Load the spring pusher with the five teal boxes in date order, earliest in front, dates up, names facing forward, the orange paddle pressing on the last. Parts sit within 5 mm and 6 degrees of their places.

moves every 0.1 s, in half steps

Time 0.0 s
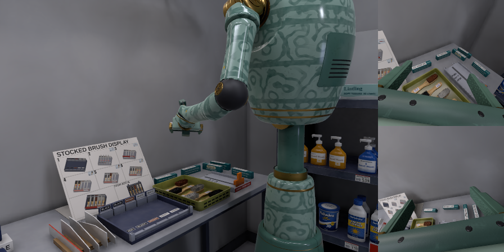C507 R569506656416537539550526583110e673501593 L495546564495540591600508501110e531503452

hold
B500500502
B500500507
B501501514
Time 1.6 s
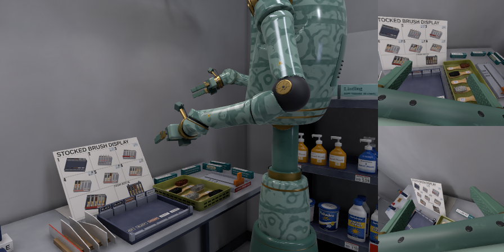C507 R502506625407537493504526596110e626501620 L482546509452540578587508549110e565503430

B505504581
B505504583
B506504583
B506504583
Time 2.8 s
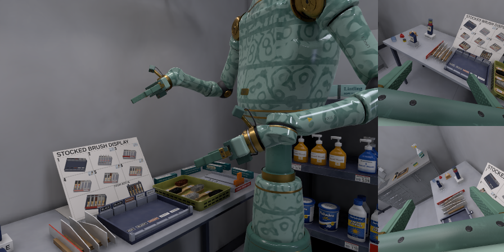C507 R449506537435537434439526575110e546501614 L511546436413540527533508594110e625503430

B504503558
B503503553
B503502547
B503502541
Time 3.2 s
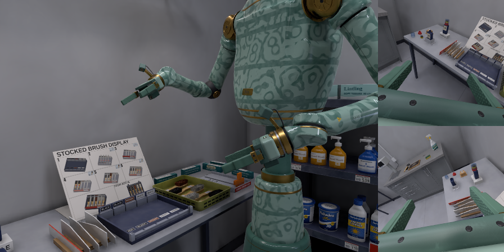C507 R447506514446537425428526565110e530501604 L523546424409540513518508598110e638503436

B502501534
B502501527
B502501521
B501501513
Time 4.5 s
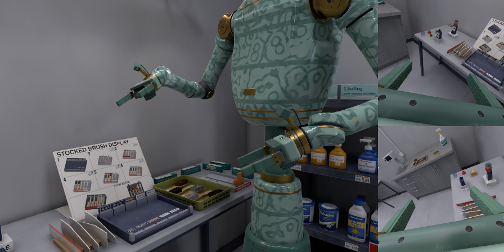C507 R447506502452537421423526559110e521501598 L531546418409540505510508599110e645503441

R500510500e501512498 L500510500e504504484
R500524500e502526496 L500524500e505512473
R501536498e504538497 L501536498e506522472
R500546500e504542497 L500546500e502528474
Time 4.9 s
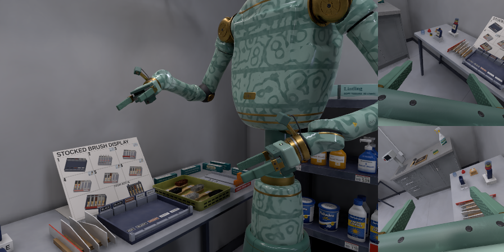C507 R447511502452537421423526559110e521506597 L531551418409540505510508599110e646505437

R500550500e505544498 L502550501e500532479
R500542500e503542499 L502544501e501532485
R502538501e501542498 L500538500e501532485
R502538501e501542498 L500538500e501534485
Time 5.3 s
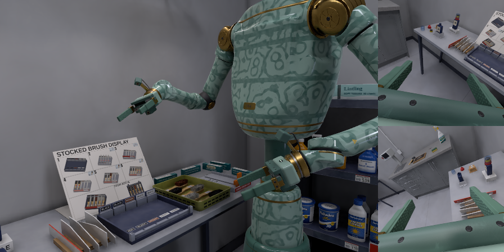C507 R447521502452537421423526559110e522516597 L531561418409540505510508599110e646513433

R500538500e500542500 L500540500e500534487
R500542500e501542498 L500542500e500534487
R500540500e501542498 L500540500e500534487
R500540500e500542500 L502540501e500534487
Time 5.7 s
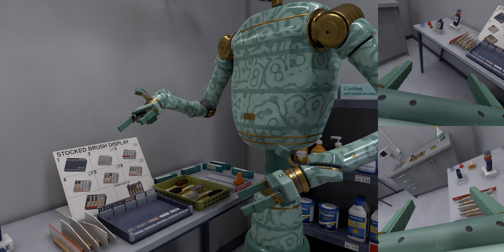C507 R447530502452537421423526559110e522525597 L530570418409540505510508599110e646520430

R500540500e498542499 L502540501e500534487
R500540500e500542500 L500540500e500534484
R500536500e498542499 L501536498e501530480
R500526500e496540500 L500528500e503526477
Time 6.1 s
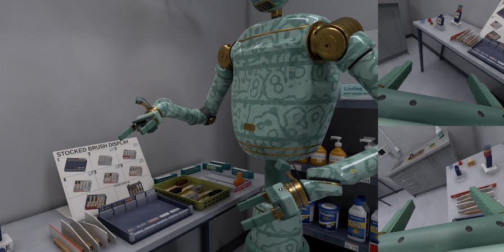C507 R447539502452537421423526559110e522534597 L531579418409540505510508599110e646527427

R500514500e498526499 L500514500e502512479
Le500500487
hold
R502500501
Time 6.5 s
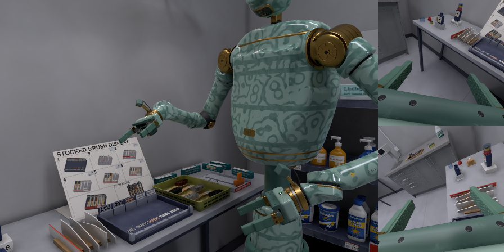C507 R447540502452537421423526559110e522537596 L531580418409540505510508599110e646529424

hold
hold
R503502499
R514508496502496501500
R532520490504488502500e495486522
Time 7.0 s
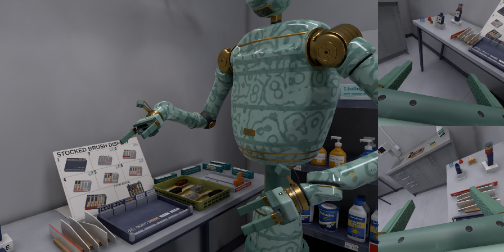C507 R448541501453537420423526558110e522537597 L531581418409540506510508599110e646529424

R553534485505480503500e490474540
R577552487506474501500e490468549
R599570496507470499500e489460558
R620584512510468494500e487448566
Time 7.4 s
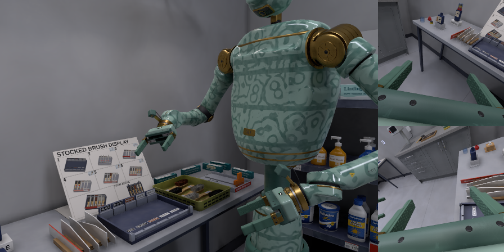C507 R464552498467541415413522544110e520531607 L530581418409540506510508599110e646529424

R640596536511468488500e483434570
R653602566512470482500e482422572
R657600600513474475500e481412569
R654590628517482473500e479404561
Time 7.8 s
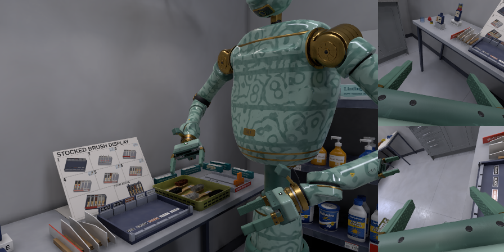C507 R496573511491551414409530527110e518515622 L531581418409540506510508599110e646529424

R644576652520490470500
R631554667522498471500
R610534672527504476500e487406534
R594516664527508478500e483410523
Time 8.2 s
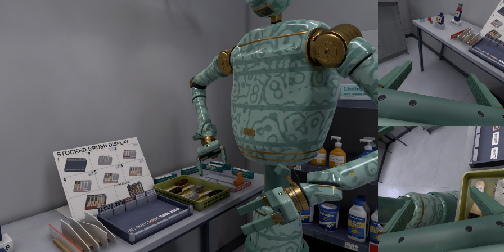C507 R527587550505567426417544534110e514494632 L531581418409540506510508599110e646529424

R570500649527510483500e486422513
R554490629524510488500e487430507
R538488602520508492500
R522488569514506496500
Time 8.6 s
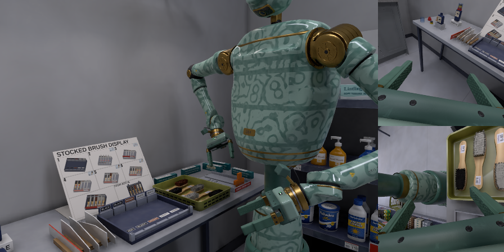C507 R537585575506577437423544547110e511479634 L531581418409540506510508599110e646529424

R512494536
R503498511503500499500
hold
hold
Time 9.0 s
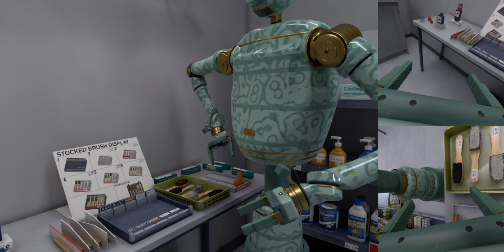C507 R538585578506579439424543548110e511476634 L531581418409540506510508599110e646529424

hold
R518508517503506511460
R537518533508514523460
R552526551514518528460
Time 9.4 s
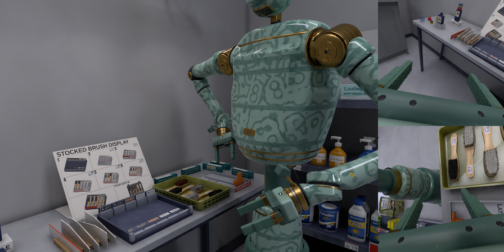C507 R543587583494581442423533555068e513480634 L531581418409540506510508599110e646529424

R562530563522520530460
R565530569528520528467
R564528566529518522500
R555522554524516515500
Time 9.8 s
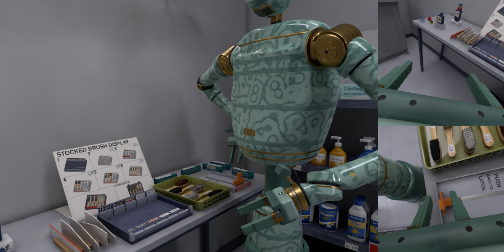C507 R555593596473587459427510568035e524492636 L531581418409540506510508599110e646529424

R542516541519512510500
R523510521
R508504506504502500500
hold
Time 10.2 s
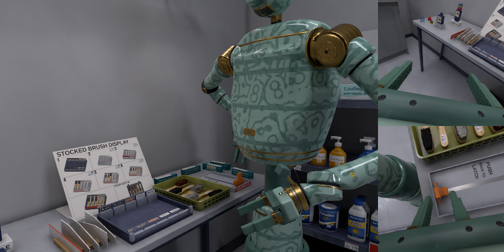C507 R561595601467589468431500572035e530497637 L531581418409540506510508599110e646529424

hold
R496518486500498500500
R494536474500496500500
R493548476500496500500
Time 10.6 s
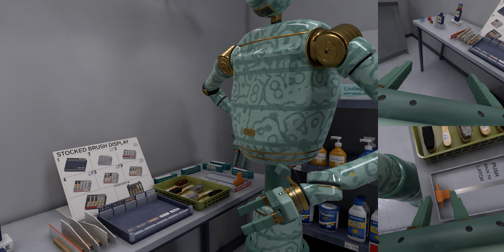C507 R560601598468589468430500571035e531499636 L531581418409540506510508599110e646529424

R494552486500496500500
R491552500e506534485
R483544516
R463524535499500502500
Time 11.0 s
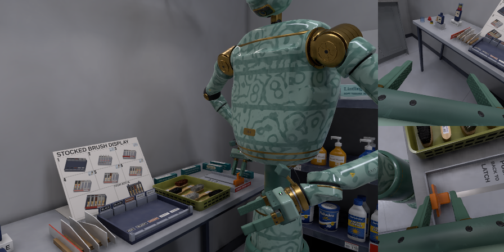C507 R558610598468589467429500570036e532506633 L531581418409540506510508599110e646529424

R447508553
R436502561499500502500
R434500564499500502500
R434500564498500504500
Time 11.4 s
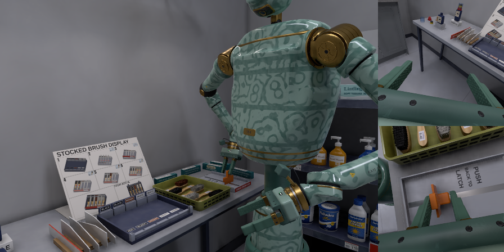C507 R546611609467588465429501570036e527501634 L531581418409540506510508599110e646529424

R434500564
R437500564501500503500
R437500564500500504500
R442500557
